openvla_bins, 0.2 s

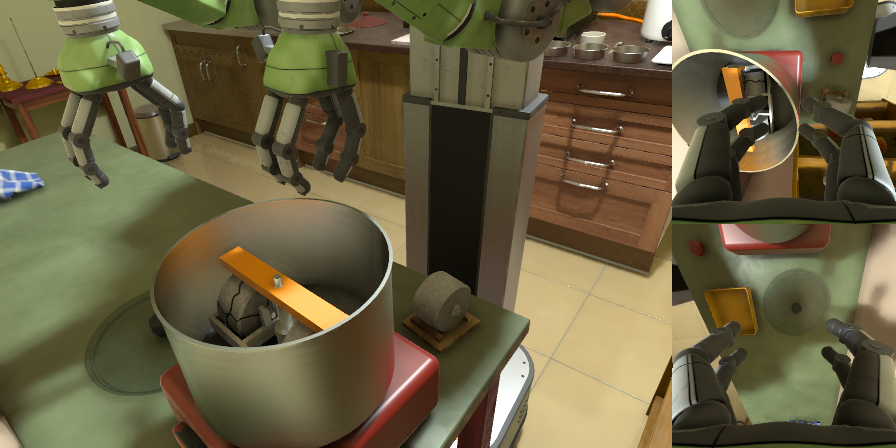R -252 -86 587, 9 83 54, -71 44 -55, 94, tips 18 -55 146, 18 55 147, -18 55 147, -18 -54 146. L -28 -61 525, -1 87 50, 74 -33 58, 38, tips 18 27 147, 18 -27 147, -18 -27 147, -18 27 147. Base. Camera 535, -10 -83 -54

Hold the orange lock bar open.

128 128 128 128 128 128 190 128 128 128 128 128 128 128 128 128 128 128 128 114 147 100 132 130 119 76 128 128 128 128 128 128 128 128 128 128 128 128 128 128 128
